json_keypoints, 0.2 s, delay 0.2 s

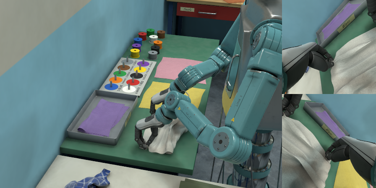R 385 -30 16, 0 -4 -100, 100 -8 0, 0, tips 16 52 122, 21 61 124, 4 49 124. L 409 161 17, 0 4 -100, -100 1 0, 0, tips 17 -42 122, 22 -56 125, 4 -49 125. Base. Camera 229 1361 917, 15 -86 -49, -98 -18 2
{"right": {"points": [385.1, -24.9, 135.5, 374.6, -29.2, 15.6, 394.6, -30.8, 15.6], "thumb": [16.0, 52.3, 121.5], "index": [21.1, 60.6, 124.3], "middle": [4.0, 49.4, 124.1]}, "left": {"points": [408.9, 156.7, 137.1, 399.0, 161.1, 17.2, 419.0, 161.0, 17.2], "thumb": [17.0, -42.5, 122.3], "index": [22.3, -56.0, 125.4], "middle": [4.2, -48.7, 125.2]}, "base": [0.0, 0.0, 0.000]}

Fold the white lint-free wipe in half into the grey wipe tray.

{"right": {"points": [385.8, -24.6, 151.6, 375.3, -28.9, 31.7, 395.3, -30.5, 31.7], "thumb": [17.2, 64.4, 115.6], "index": [20.4, 51.6, 121.1], "middle": [4.2, 46.0, 122.3]}, "left": {"points": [408.1, 156.2, 152.0, 397.7, 161.0, 32.2, 417.7, 160.8, 32.1], "thumb": [17.1, -55.8, 116.8], "index": [20.4, -41.9, 119.5], "middle": [4.8, -42.2, 121.8]}, "base": [0.0, -0.2, 0.000]}
